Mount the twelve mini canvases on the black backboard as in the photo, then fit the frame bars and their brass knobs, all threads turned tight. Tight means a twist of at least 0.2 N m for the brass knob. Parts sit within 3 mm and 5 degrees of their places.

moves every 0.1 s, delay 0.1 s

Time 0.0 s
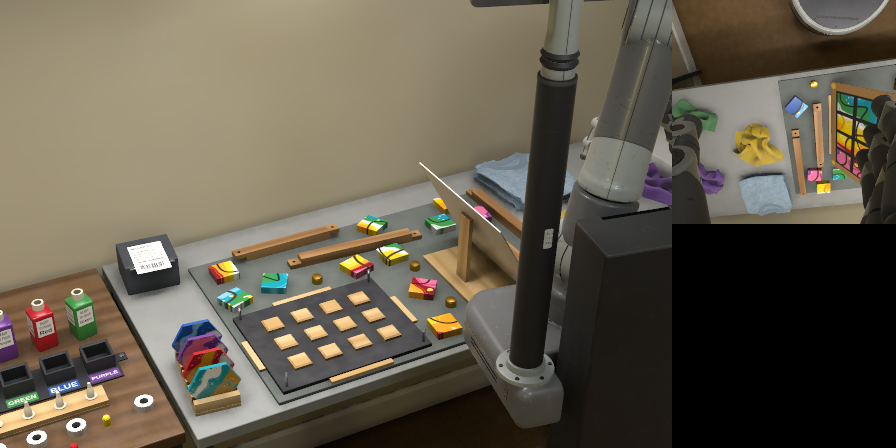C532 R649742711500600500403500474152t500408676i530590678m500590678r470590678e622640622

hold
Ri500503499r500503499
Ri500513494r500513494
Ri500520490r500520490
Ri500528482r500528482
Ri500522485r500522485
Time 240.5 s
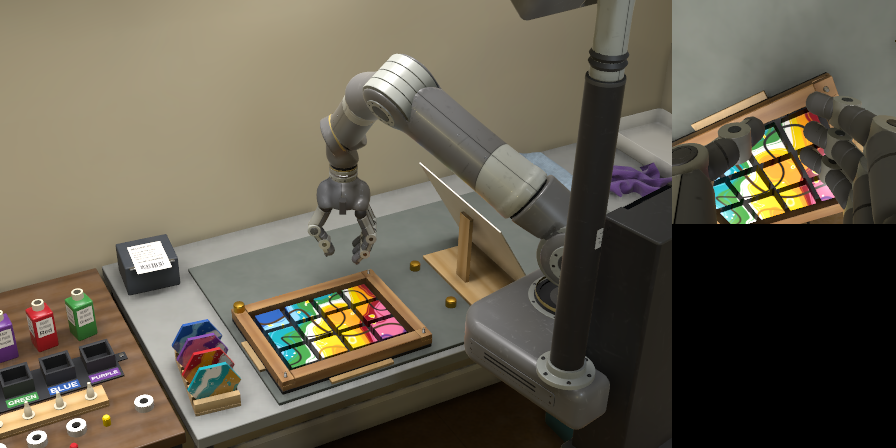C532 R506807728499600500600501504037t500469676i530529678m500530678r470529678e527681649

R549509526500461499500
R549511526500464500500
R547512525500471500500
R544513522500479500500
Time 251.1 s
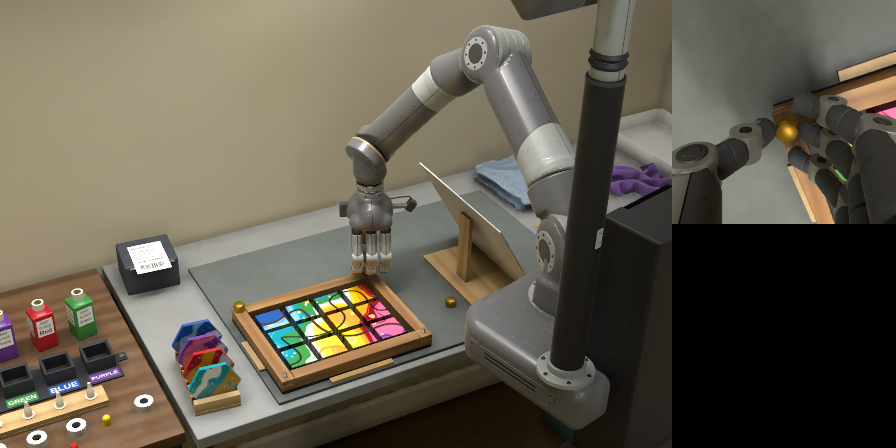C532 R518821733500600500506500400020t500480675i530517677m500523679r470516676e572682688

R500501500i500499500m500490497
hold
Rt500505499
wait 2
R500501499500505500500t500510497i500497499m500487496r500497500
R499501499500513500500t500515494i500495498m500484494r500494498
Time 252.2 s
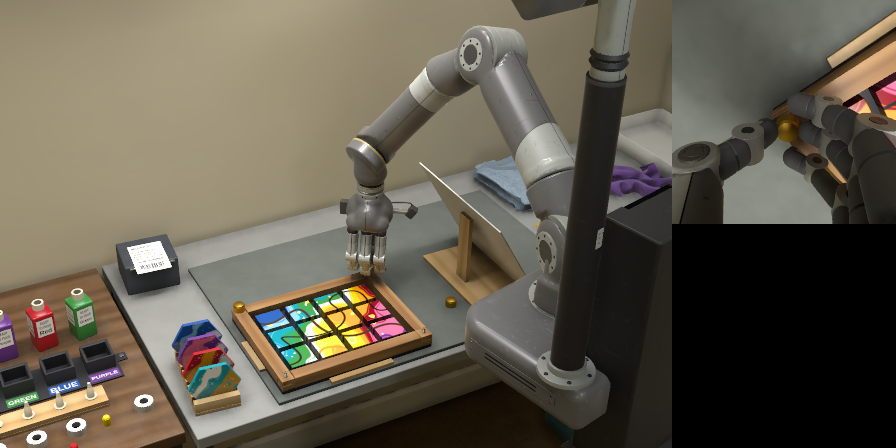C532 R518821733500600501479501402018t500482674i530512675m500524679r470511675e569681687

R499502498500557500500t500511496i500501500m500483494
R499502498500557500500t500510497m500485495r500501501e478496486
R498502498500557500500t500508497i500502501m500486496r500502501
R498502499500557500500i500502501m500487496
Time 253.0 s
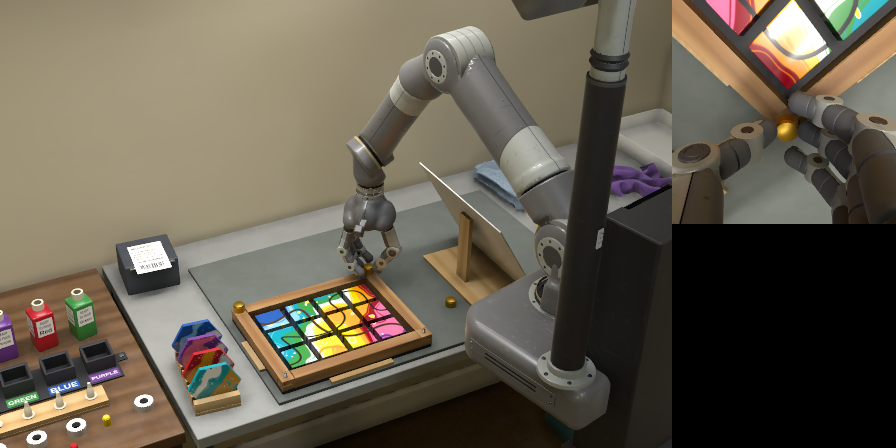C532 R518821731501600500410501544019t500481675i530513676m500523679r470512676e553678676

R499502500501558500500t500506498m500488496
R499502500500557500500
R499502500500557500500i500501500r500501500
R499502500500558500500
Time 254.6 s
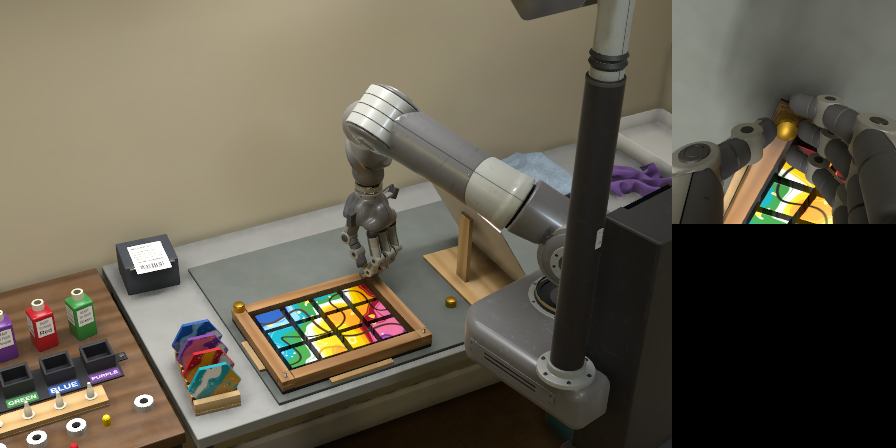C532 R517821733500600500566500425019t500481676i530514677m500523679r470513677e519696651

R500502499500548500500m500488496e486522487
R500501499500538500500
R499501500500523500500t500507498
Rt500509498i500499500m500487496r500499500
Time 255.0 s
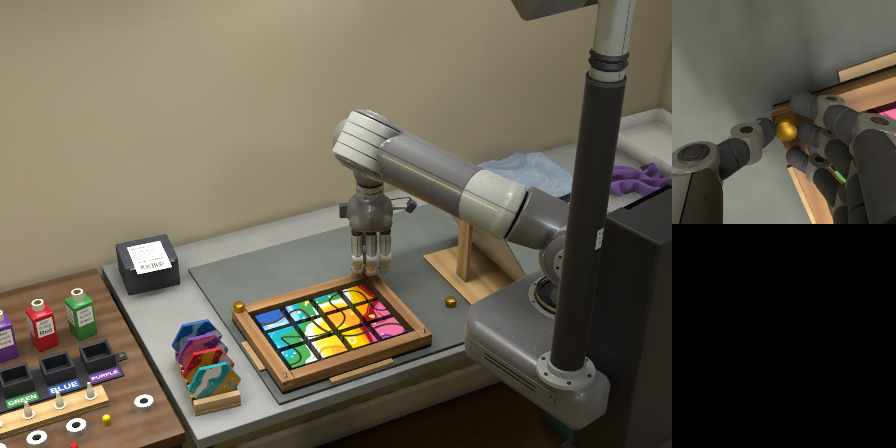C532 R518821732500600501500501400019t500480676i530515677m500523679r470514677e513704646

Rt500509497i500498499
hold
Rt500507498i500499500m500488496
R499500499t500506498i500501500
R499498499r500501500
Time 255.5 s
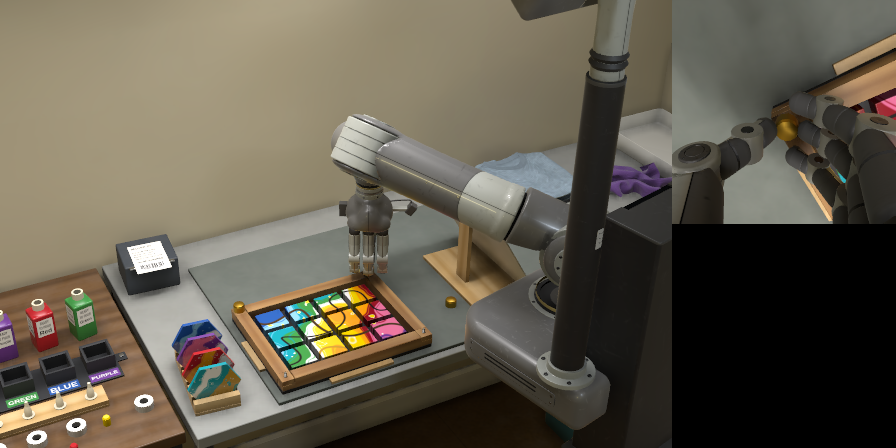C532 R518821733500600501493501400019t500481676i530513676m500523679r470513677e513705645

R499497500t500505498
R499496500
hold
Rt500504499i500501501m500492498
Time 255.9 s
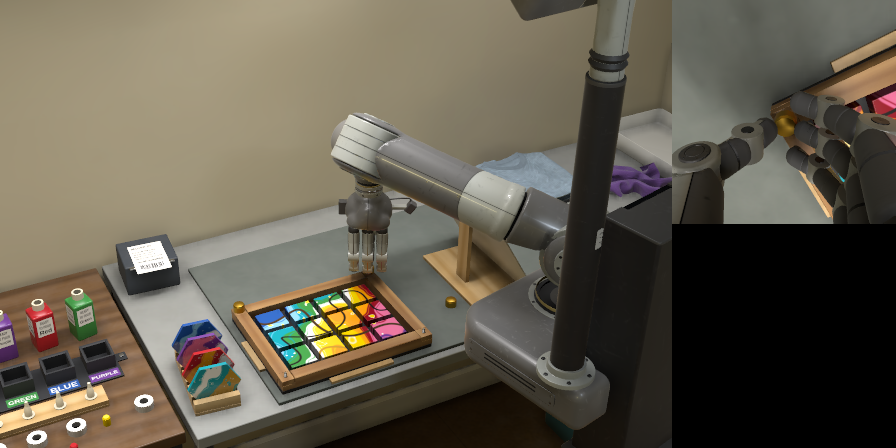C532 R517820732500600500493500400014t500482675i530514676m500519678r470514677e513704645

Rt500502500i500502501m500495499r500501501
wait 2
R501499500i500500501m500494498
R501497500
R501496500m500495499
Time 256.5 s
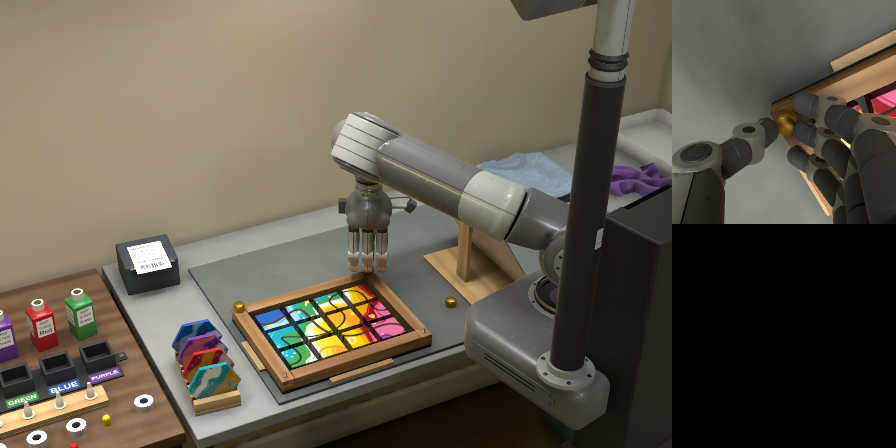C532 R517819732500600500493500400012t500483675i530516677m500518678r470515678e513704645

R500495501m500499501
R500494501t500497500i500501500m500502501r500502500
R500494500t500497501m500502501
R500496500
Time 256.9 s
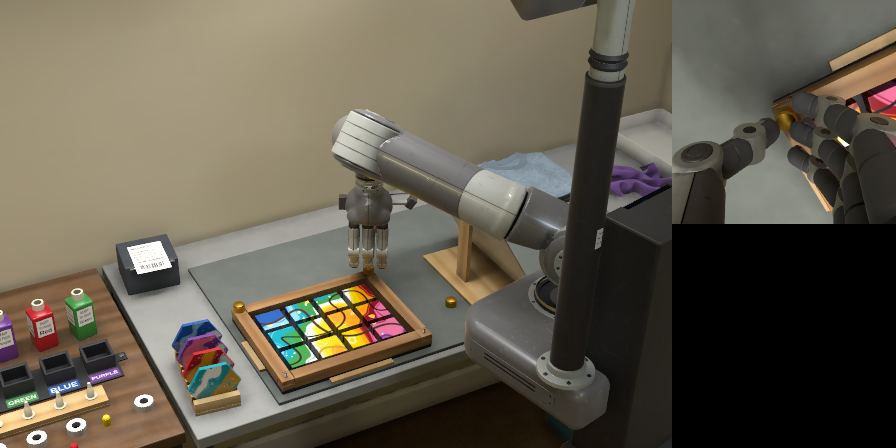C532 R517817732500600500493500400010t500483675i530516678m500516678r470516678e513703644

R500498500
hold
Rt500495500i500505500m500505500r500505500
R500500499500498500500t500491500i500509500m500509500r500509500
R500500499500496500500
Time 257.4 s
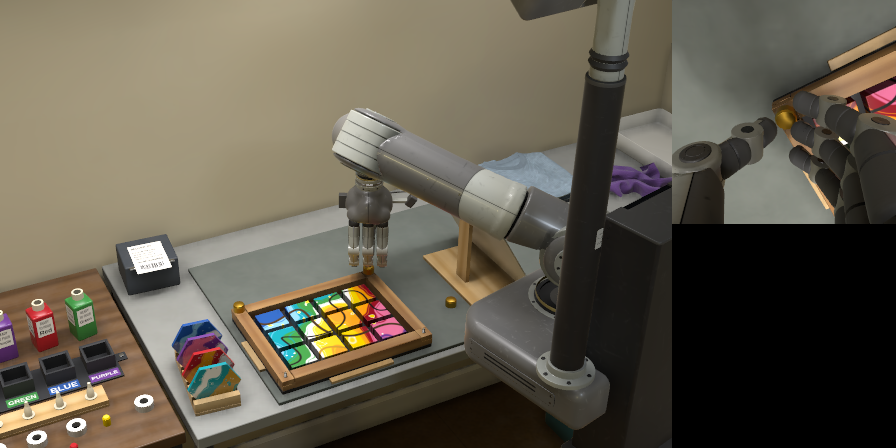C532 R517816732500600500493500400014t500480676i530517678m500517678r470518678e513702644

R500500499500492500500
R501500499500486500500
R501500499500476500500
R500500499500465500500
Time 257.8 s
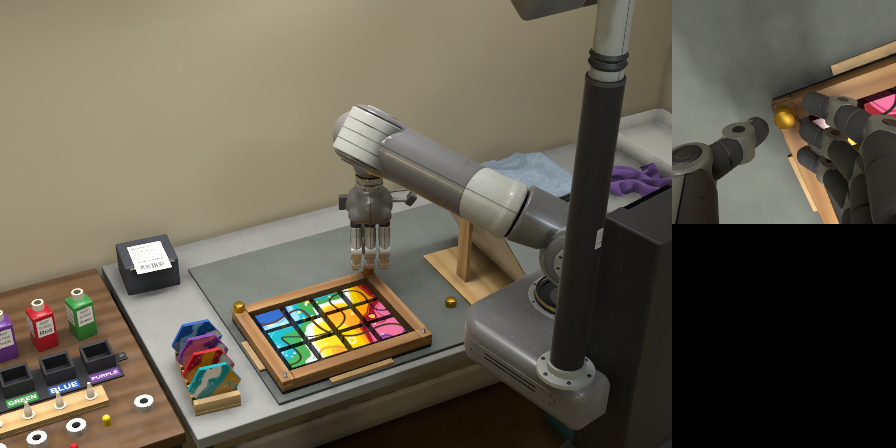C532 R517816732500600500507500400030t500473676i530525678m500525678r470526678e514700645

R500500499500454500500
R501500500500447500500
R501500501500445500500
R500499501500444500500
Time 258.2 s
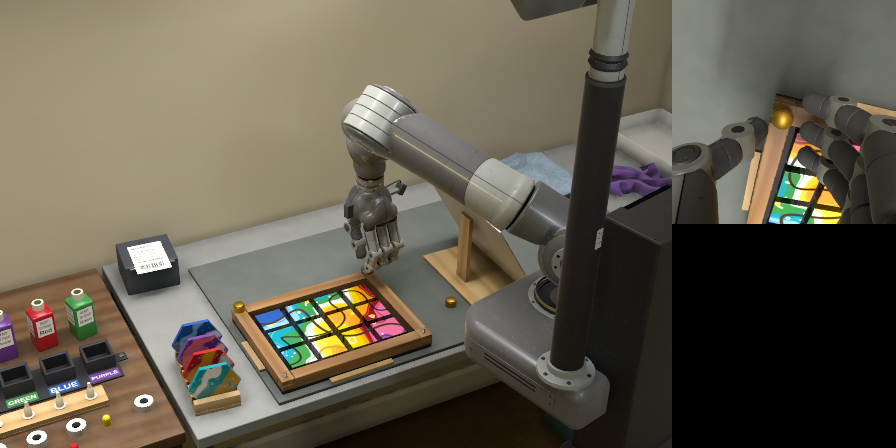C532 R518816732500600500568500427030t500472676i530525678m500526678r470526678e520692649

R499500500500444500500
R500500500500444500500
R500501500500444500500
R500502500500445500500
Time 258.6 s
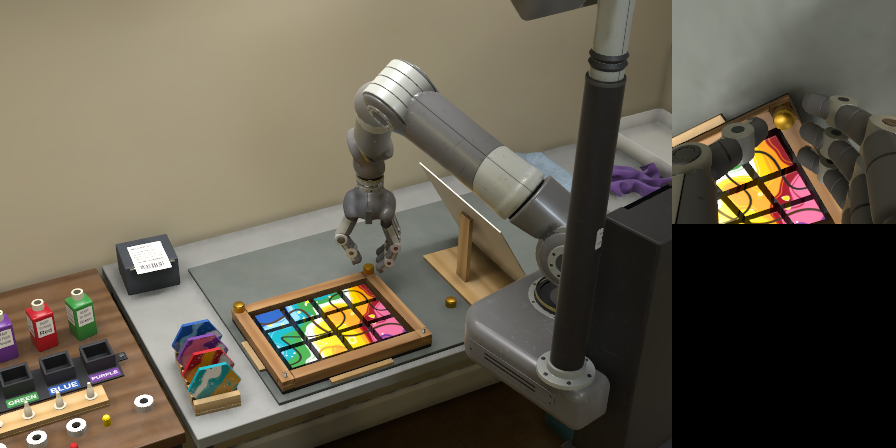C532 R518816732500600500600500505030t500472676i530525678m500526678r470526678e528685656

R500502500500445500500
R500502501500444500500
R500503501500444500500
R500503500499445500500
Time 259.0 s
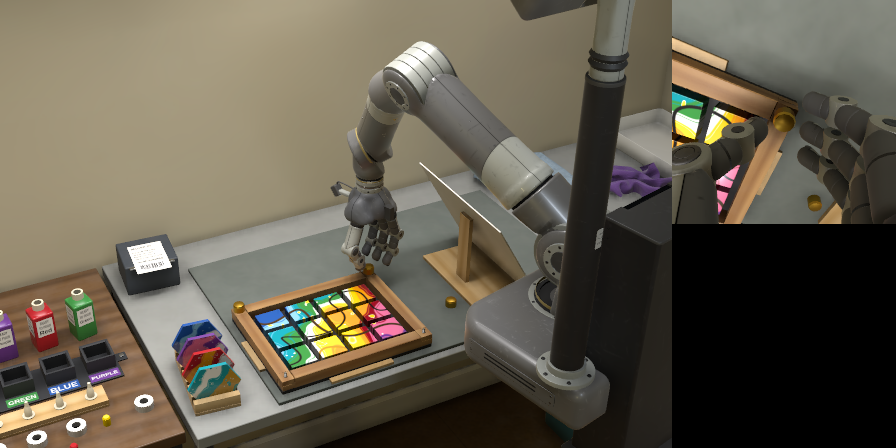C532 R518817732500600500560500580030t500472676i530525678m500526678r470526678e537680663

R500503499499444500500
R500504500500444500500
R500503500500445500500
R500503500500445500500
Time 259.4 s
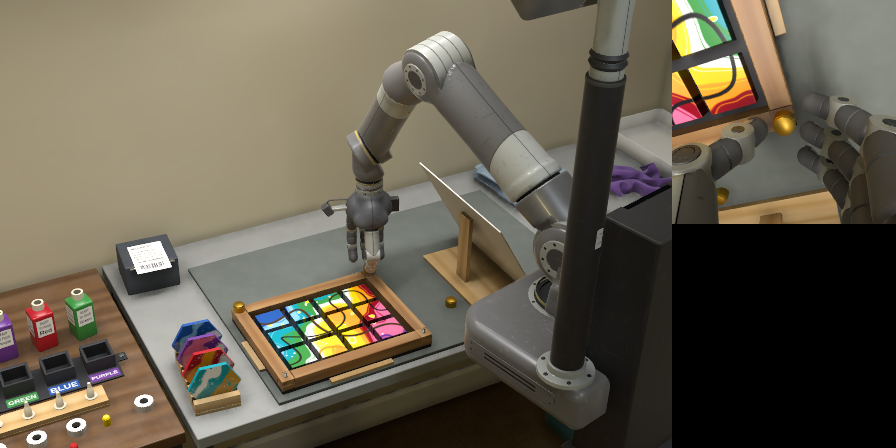C532 R517819732500600500478500597030t500472676i530525678m500526678r470526678e545678670

R500503500500444500500
R500503499500444500500
R500503499500444500500
R500503500499445500500
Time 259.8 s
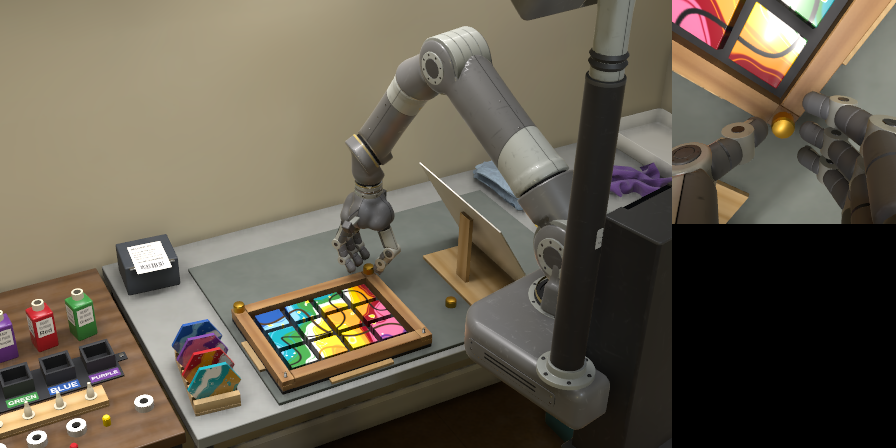C532 R517820732500600500411500546030t500472676i530525678m500526678r470526678e553678676

R500503500499445500500
R500502500500444500500e515503511
R500501499500444500500
R501501499500445500500
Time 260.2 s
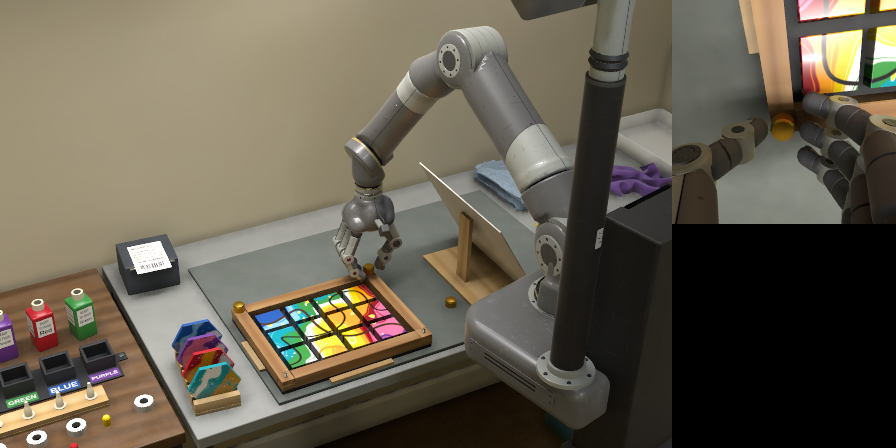C532 R517821732500600500408500461030t500472676i530526678m500526678r470526678e561679681

R501501500500445500500
R501501500500444500500
R500500500500445500500
R500499500500448500500
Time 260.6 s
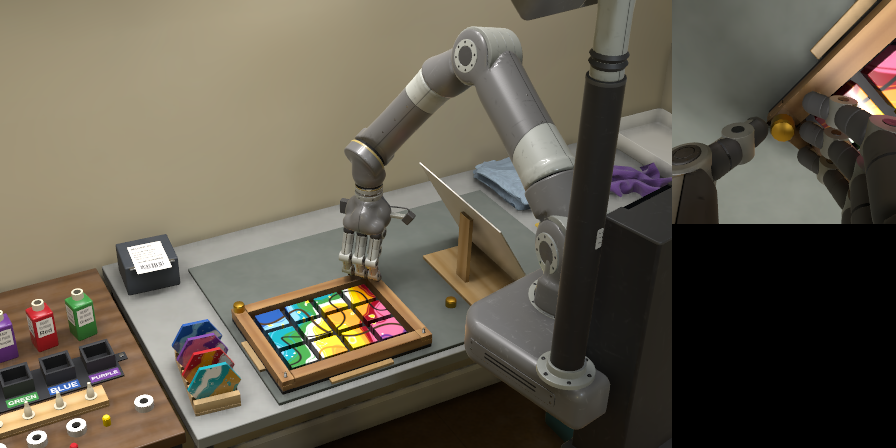C532 R517822732500600500470500405030t500472676i530526678m500526678r470526678e568681686

R501500500499455500500
R501501500499464500500
R500500500500480500500
hold
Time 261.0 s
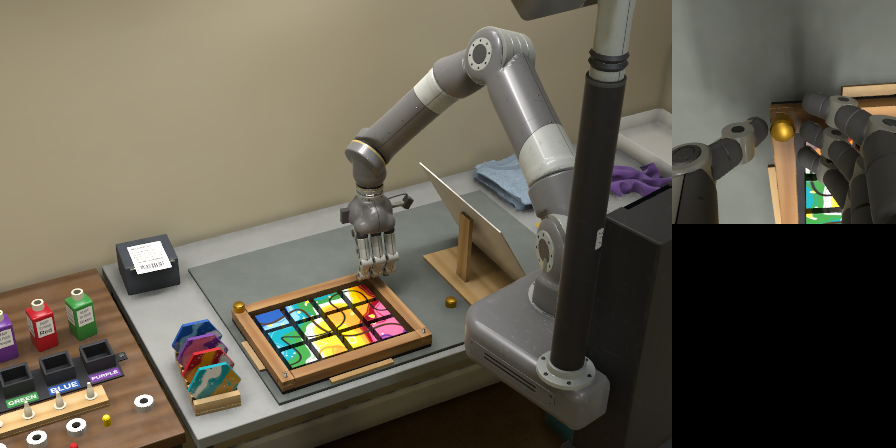C532 R518822732500600500539500408030t500472676i530526678m500526678r470526678e575683690

hold
hold
R500500501500502500500t500505500i500496500m500496500r500497500
R499500501500503500500t500506500i500495500m500495500r500491500
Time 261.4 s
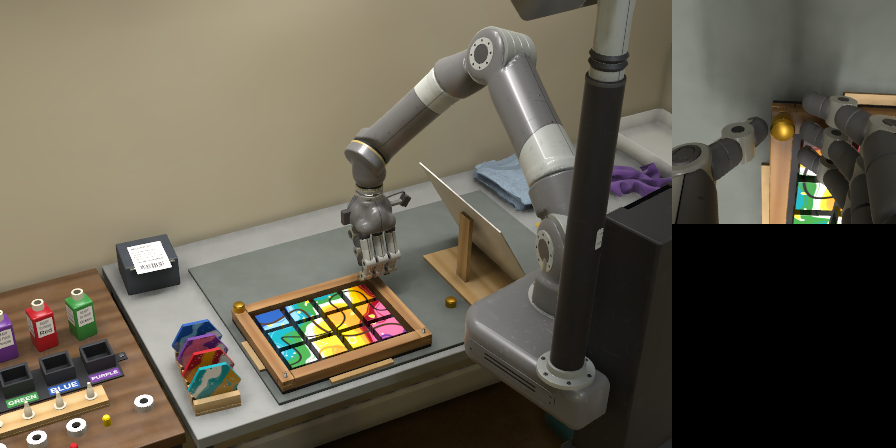C532 R518822732500600500543500410030t500472676i530526678m500526678r470526678e575683690

R499500501500507500500m500495500r500496500
R500500501500514500500t500506500i500495500m500495500r500496500
R500500501500524500500t500501500i500499500m500499500r500500501
R500501501500534500500t500508497i500497499m500495498r500497499
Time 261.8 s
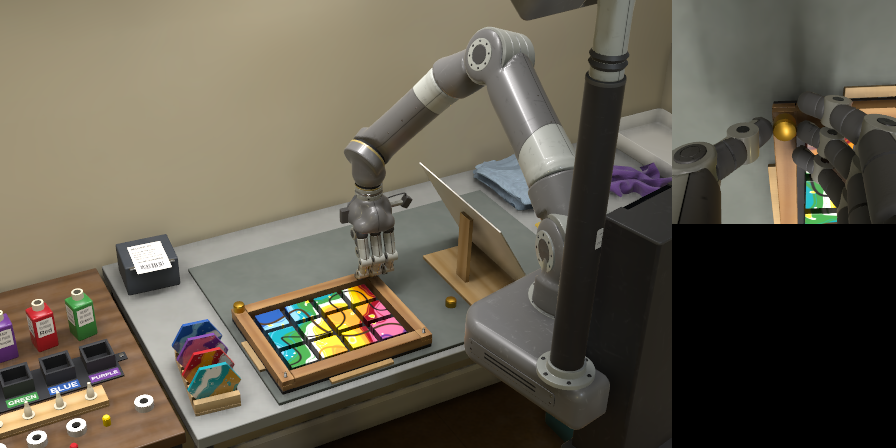C532 R517822732500600500532500405022t500477676i530521678m500522679r470520678e574683690

R501501501500544500500t500514494i500495498m500491497r500493498
R501500500500551500500t500519492i500492497m500488496r500491497
R501499499500554500500
R501499498500556500500t500517493i500494498m500485495r500494498e481493487
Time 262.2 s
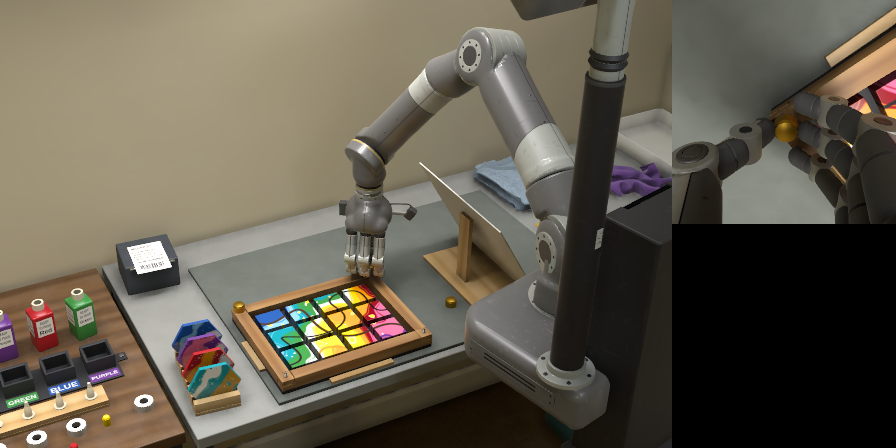C532 R518822733500600500468500405019t500480675i530516676m500523679r470515676e569682687

R500499498500556500500m500484495
R499499497500556500500t500515494i500498500r500498500
R499500497500556500500t500514494i500500501m500484495
R499500497500557500500t500512496i500501501m500485496r500501501
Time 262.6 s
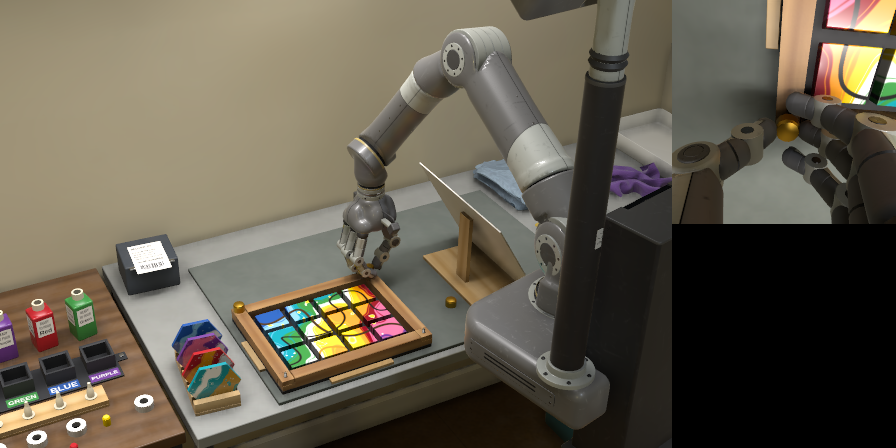C532 R518822732500600500407500464019t500482675i530510675m500524679r470510675e561679682

R498500498500556500500t500511496i500502501r500502501
R498500498500556500500t500510497m500486496
R498500498500556500500t500509497i500502501m500488497r500503501
R498500499500556500500t500508497i500502500m500489496
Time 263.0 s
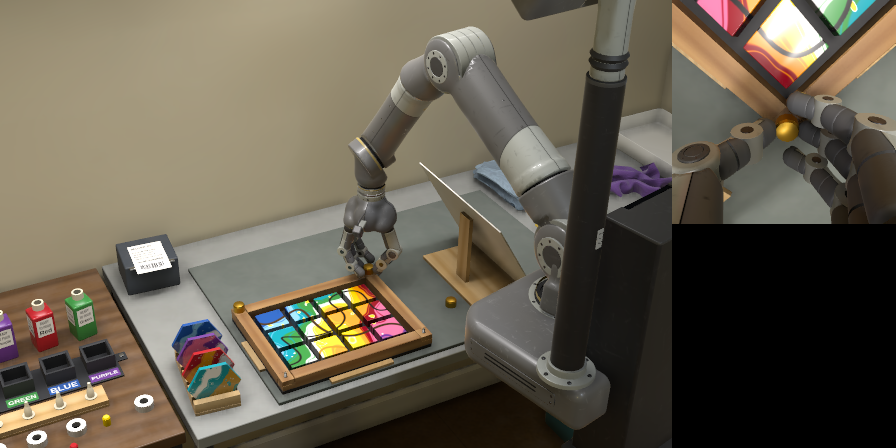C532 R518822732500600500413500549019t500481675i530512676m500523679r470511676e553678676

R498500499500557500500t500507497i500502500
R498500499500557500500i500502500r500502500
R498500500500556500500
R498500500500556500500t500509497m500488496r500501500
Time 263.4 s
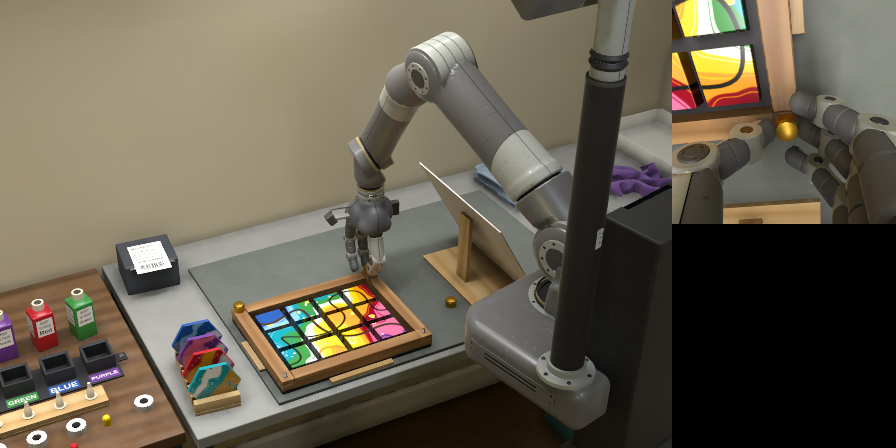C532 R518822731500600500482500598020t500480675i530514676m500523679r470513676e544679670

R498500500500556500500t500511496i500499500m500487496r500499500
R498500500500556500500t500512496i500498500r500498500
R499500501500556500500m500486495r500498499
R499500501500556500500t500511496m500485495
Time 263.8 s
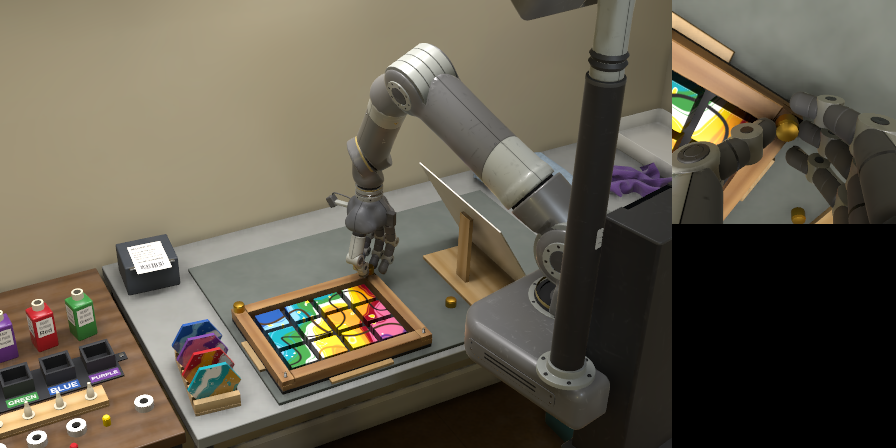C532 R517822731500600500555500583019t500481675i530514676m500523679r470514676e535683664

R500500501500556500500t500509497m500486496r500499500e477516483
R500500501500556500500t500508497i500501500m500488496r500501500
R501500501500556499500t500507498m500487496r500501501
R501500501500556499500m500488497
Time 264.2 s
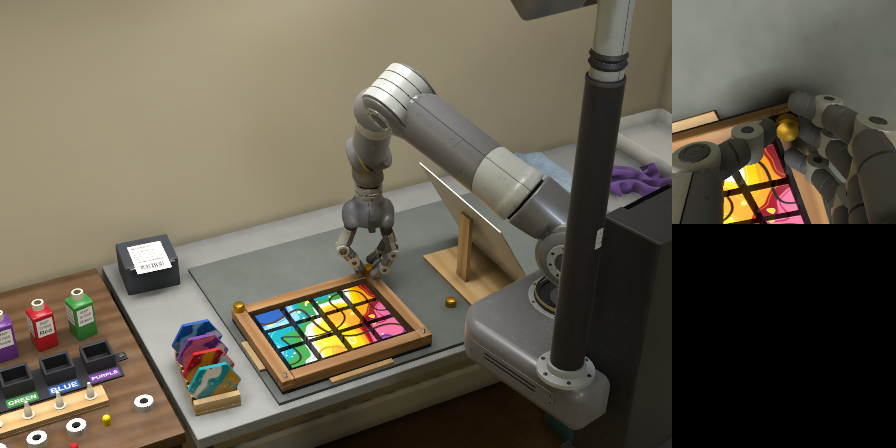C532 R517822732499600500600501500019t500481675i530512676m500524679r470512676e526689657

R501500501500556500500t500506498m500487496r500501501
R501500501500556500500i500501501
R502500500500555500500t500506498m500489496r500501500
R501500500500554500500t500505498r500501500
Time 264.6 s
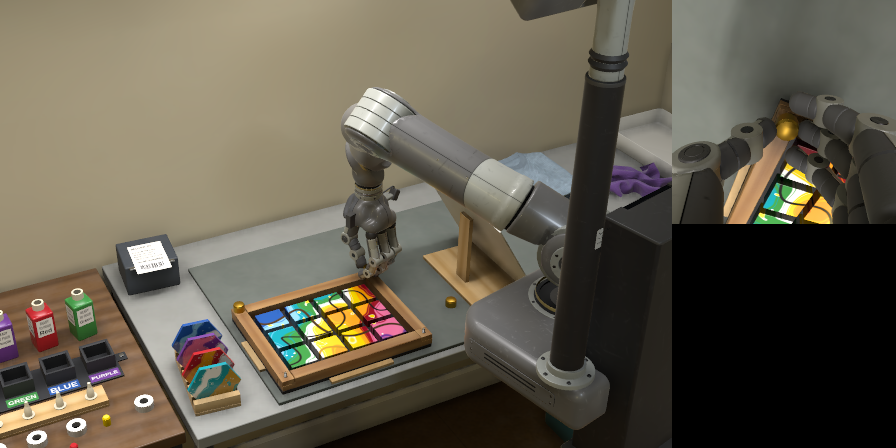C532 R517822732500600500564500423020t500481676i530513676m500523679r470513677e518697651

R501501500500547500500i500501500
R501500500500539500500m500489496r500501500
R501500500500524500500
Rt500507498m500488496
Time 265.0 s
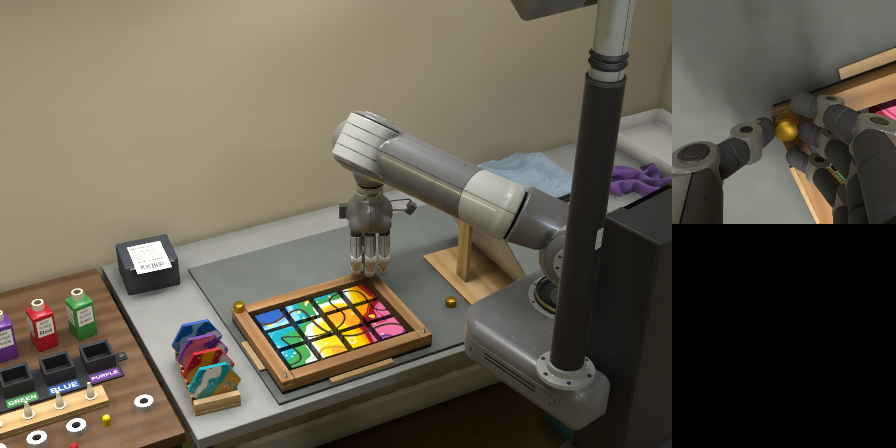C532 R517822732500600500496500400020t500480676i530515677m500523679r470514677e513705646

Rt500508498i500499500r500499500
Rm500487496
Rt500507498m500489497
R500500499t500503499m500495499
R500500498500498500500t500499500i500501500m500501500r500501500
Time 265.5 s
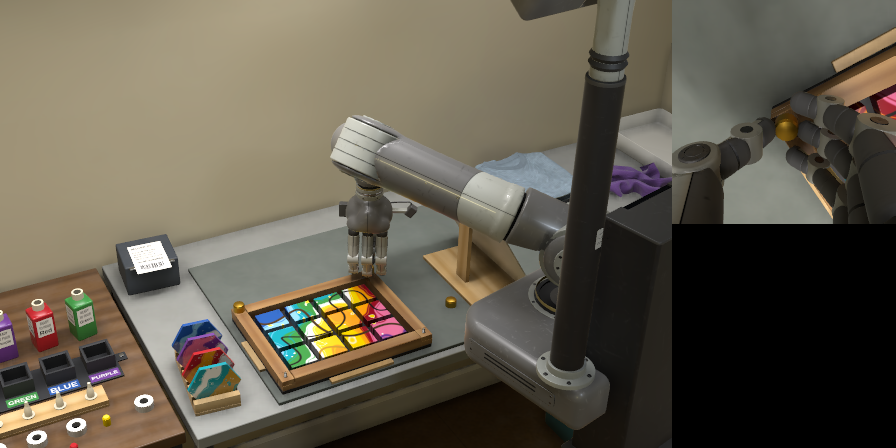C532 R517822733500600501490500401020t500480676i530514677m500523679r470514677e513706645

R500500498499493500500t500498500i500503500m500502500r500503500
R500501498499488500500t500497499i500505500m500503499r500505500
R500501498500478500500t500497499i500506500m500505499r500506500
R500500499500468500500t500494500i500508501r500508501
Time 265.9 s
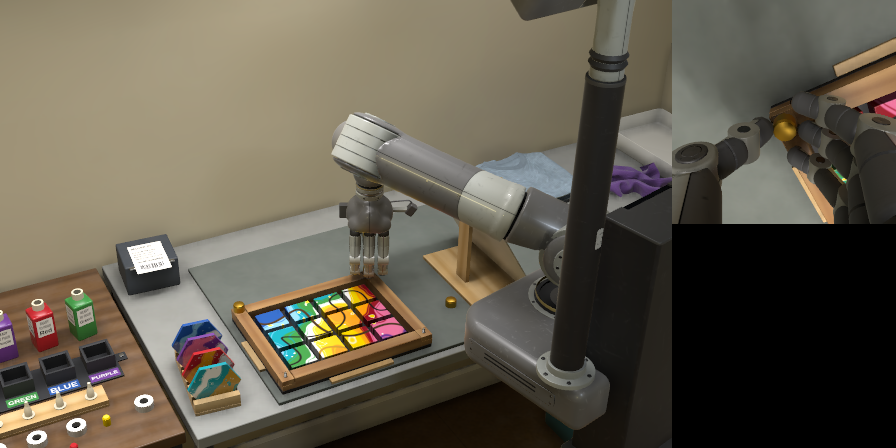C532 R517822732500600500500500400025t500477676i530516677m500525679r470516677e513704646

R500500499500458500500t500494500i500507501m500501500r500507501
R501500500500450500500m500499500r500506501
R501499500500446500500t500499500m500498500
R500499500500445500500
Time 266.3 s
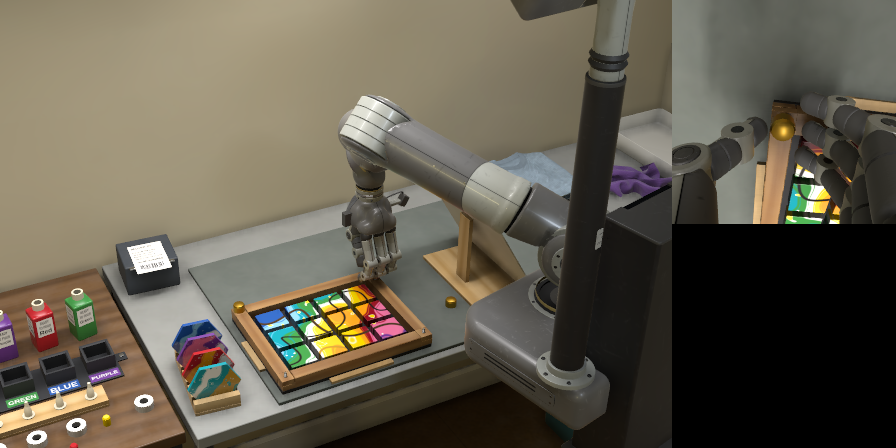C532 R517822732500600500559500419033t500471676i530524678m500528678r470524677e518697650

R500500501500444500500
R500500501500444500500t500501500
R500499501500444500500
R500499500500444500500
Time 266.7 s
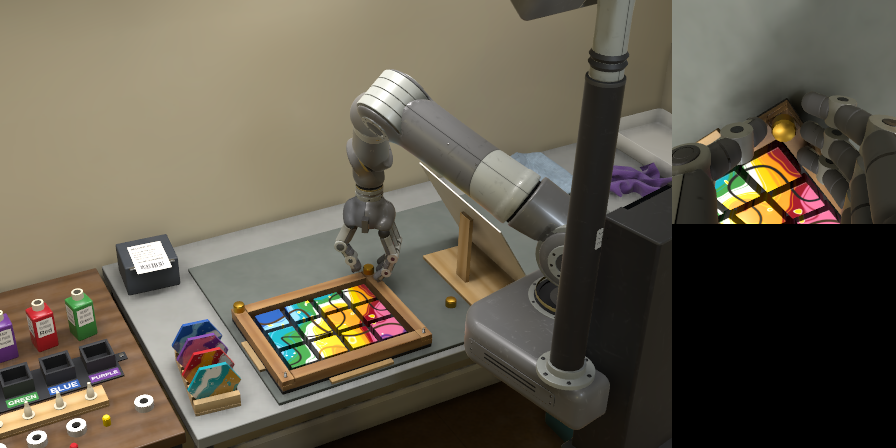C532 R518822732500600500598500482032t500471676i530525678m500526678r470525678e525690657

R500500500500444500500
R500500500500444500500
R500500500500444500500
R500500500500444500500
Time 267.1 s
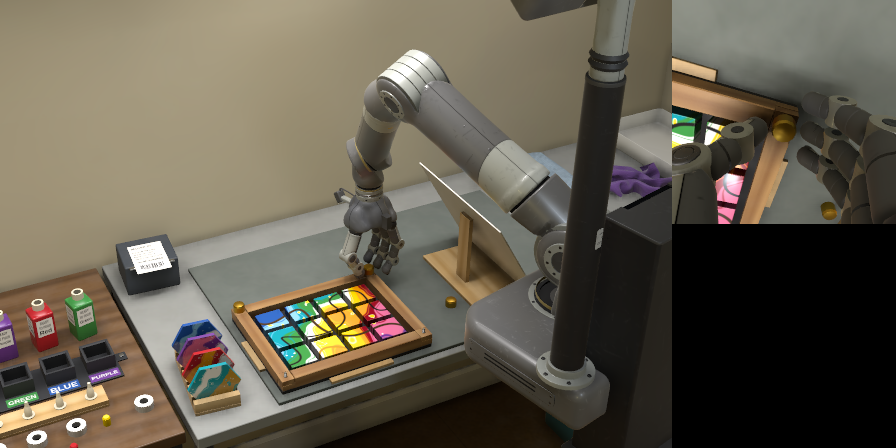C532 R517822732500600500569500572031t500472676i530525678m500526678r470525678e534684663

R500499500499444500500
R500500500499444500500
R500500501500444500500
R500499500500444500500
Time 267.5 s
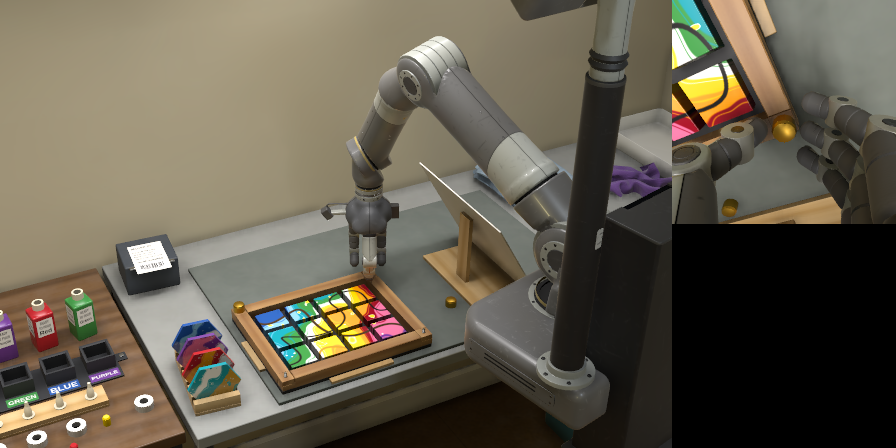C532 R517822732500600500488500599031t500472676i530525678m500526678r470525678e543680670

R500500499499444500500
R500500500499445500500
R500500500500445500500
R500500500500444500500e516499510
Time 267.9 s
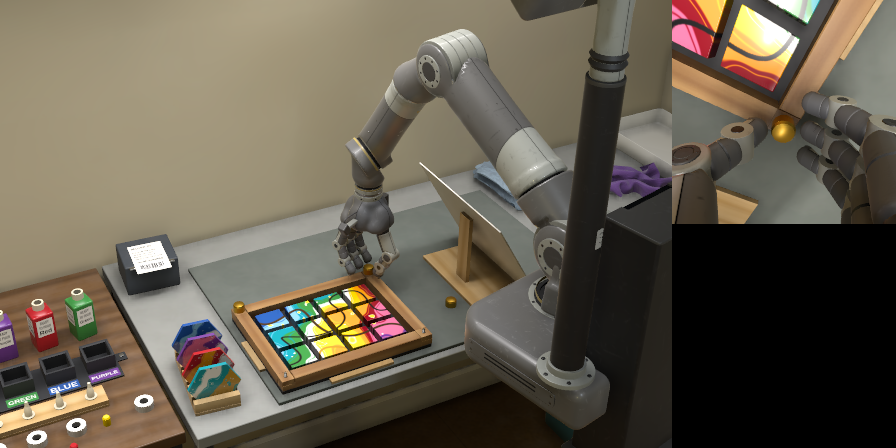C532 R517822732500600500416500555031t500472676i530525678m500526678r470525678e552679676

R500500499500444500500
R500500499500444500500
R501500500500444500500
R501500500499444500500
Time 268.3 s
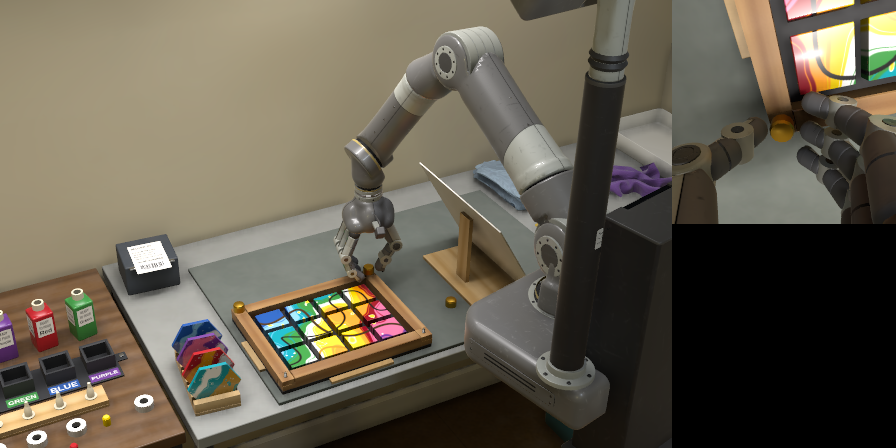C532 R517822732500600501402500481031t500472676i530525678m500526678r470525678e559679681

R500500499499444500500
R500500500500444500500
R500500500500445500500
R501500500500446500500
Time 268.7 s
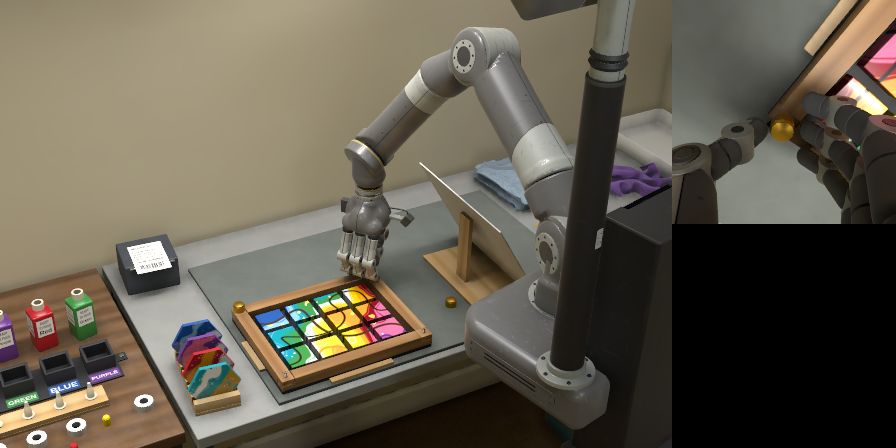C532 R517822732500600500461500408031t500472676i530525678m500526678r470525678e568681686

R501500500500451500500
R500500500500459500500
R500500500500474500500
R500500500500490500500
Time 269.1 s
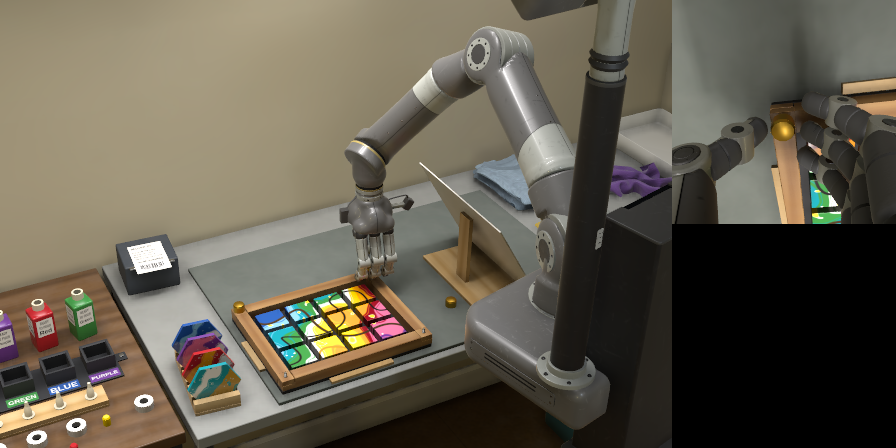C532 R518822732500600500535500406031t500472676i530525678m500526678r470525678e574683690

R500500499500498500500
hold
R500500500t500501500m500498500
R500500501500501500500t500505500i500496501m500494500r500496501
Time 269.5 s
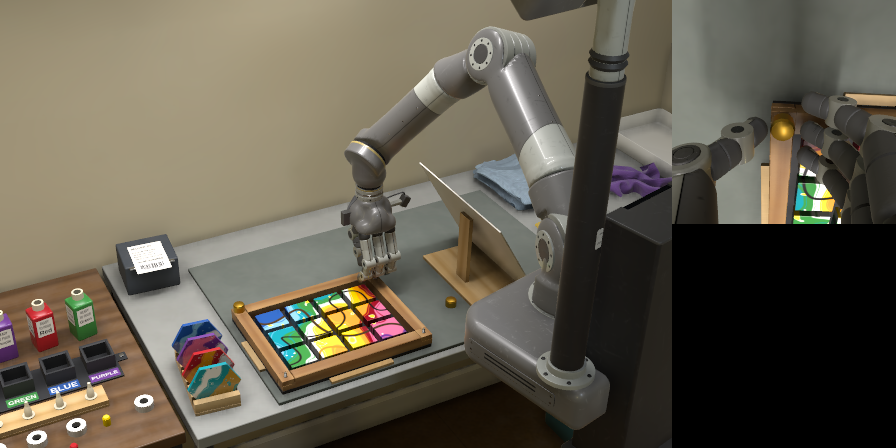C532 R517822732500600500544500410031t500472676i530525678m500526678r470525678e575683690

R500500501500503500500
R499500501500506500500t500505500i500495500m500494500r500495500
R499500501500510500500t500505500i500494500m500495500r500494500
R500500501500519500500t500504499i500497499m500497499r500497499
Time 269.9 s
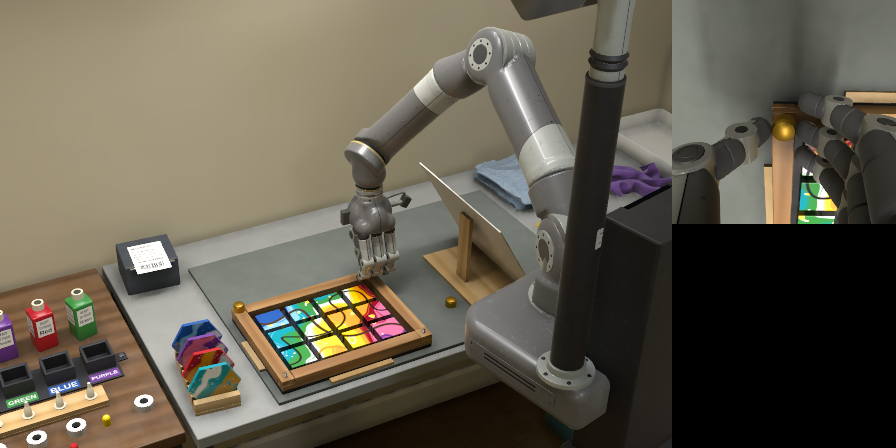C532 R517822732500600500539500408023t500476676i530521679m500522679r470522679e574684690

R500500501500530500500t500511496i500495498m500493497r500495498
R501500501500541500500t500517492i500493496m500489495r500493496
R501500501500549500500i500493497m500488495r500493497
R501499499500553500500t500517493i500493498m500485495r500493498
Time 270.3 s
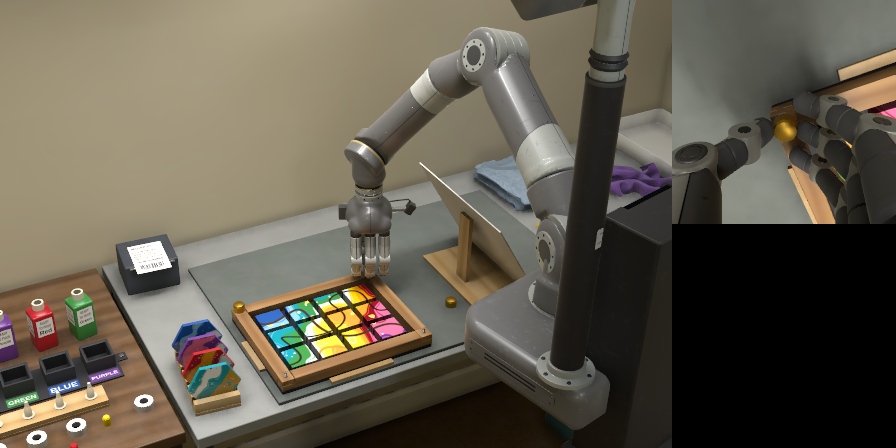C532 R517822732500600500495500400020t500479675i530515676m500522679r470516676e571682688

R501499498500555500500m500484495e482493487
R501499498500556500500
R500499497500556500500m500483495
R500499497500556500500
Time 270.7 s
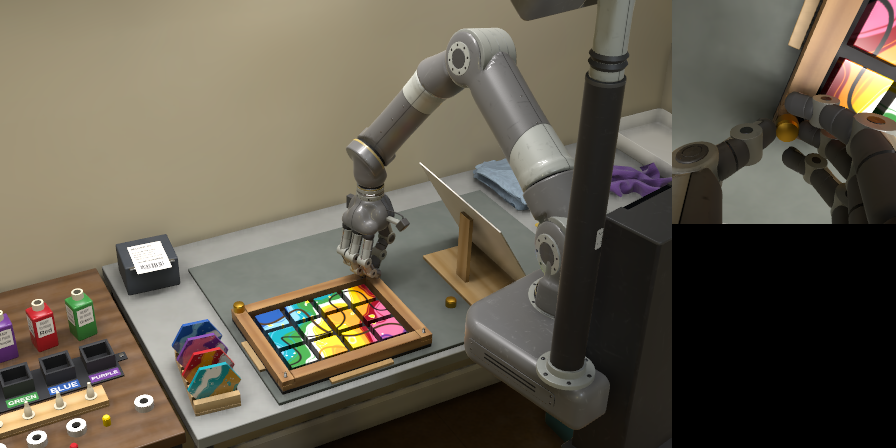C532 R518822733500600500422500437019t500481674i530509674m500523679r470510674e564680684

R499499497500557500500t500514495
R499499498500557500500
R498499498500556500500t500512496i500501501m500484495r500501501
R498499498500556500500
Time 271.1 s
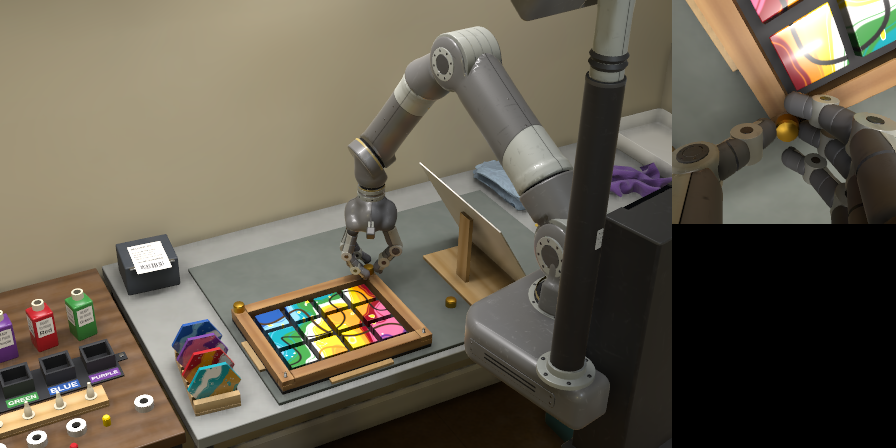C532 R518822732500600500402500520019t500481675i530509674m500523679r470509674e556679678

R498499498500556500500t500511496i500502501m500485495r500502501
R498500499500556500500t500510497m500486496
R498499499500557500500t500508497i500502501m500488496r500502501
R498499499500557500500i500502501m500487496r500502501
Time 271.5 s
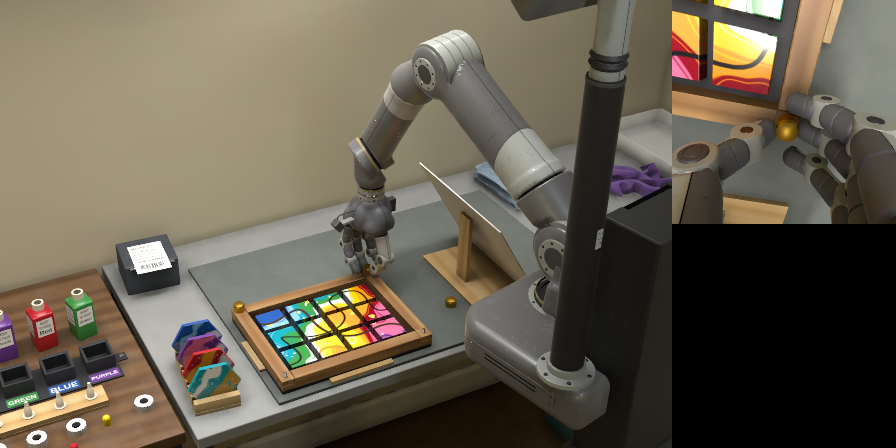C532 R518822731500600500452500588019t500481675i530510675m500523679r470511675e547679673

R498500500500556500500t500507497i500502501r500502501
R498500500500556500500m500488496
R498499500500556500500t500506498i500502500r500502500e476509482
R499499501500556500500
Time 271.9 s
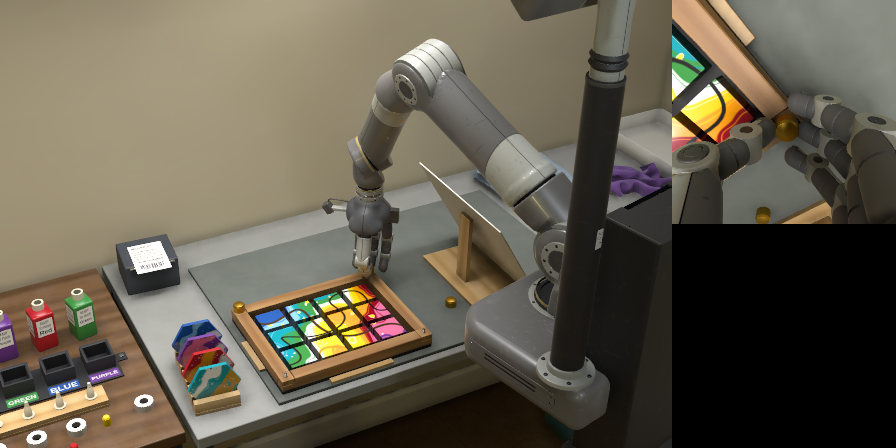C532 R517822731500600500538500593019t500480675i530512676m500523679r470513676e539682666

R499500501500556499500m500487496
R499500501500556499500t500507498
R499499501501556500500t500508497i500499500m500486496r500499500
R500499501501556500500t500509497
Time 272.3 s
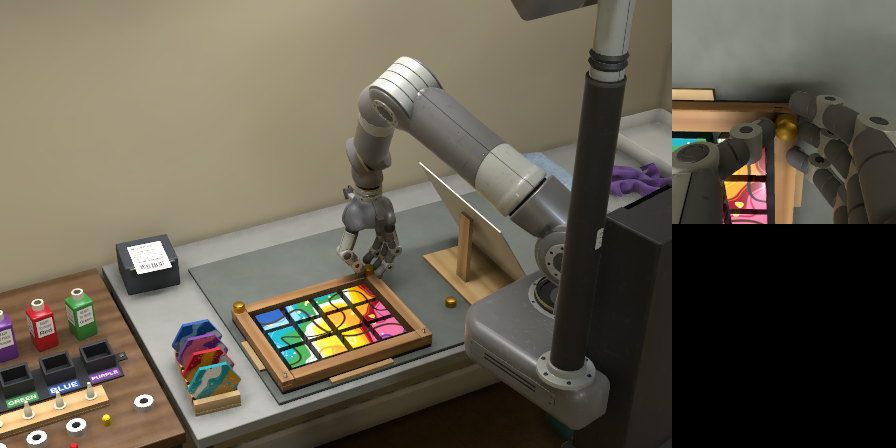C532 R517822732500600499595500530020t500480676i530513676m500523679r470514676e529687659

R501500501500556500500i500498500m500485495r500498500
R501500501500556500500m500487496
R501500501500556500500
R501500500500556500500t500507497
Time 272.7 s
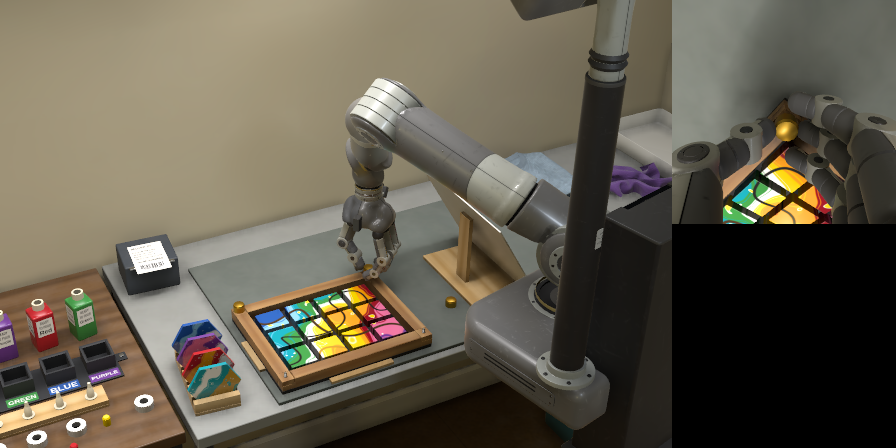C532 R517822732500600500590500456019t500480676i530512676m500523679r470513676e521694653

R501500500500555500500t500507498i500501500m500488496r500501500
R501500500500550500500t500506498m500489496
R501500500500543500500t500505498
R501500500500531500500i500501500
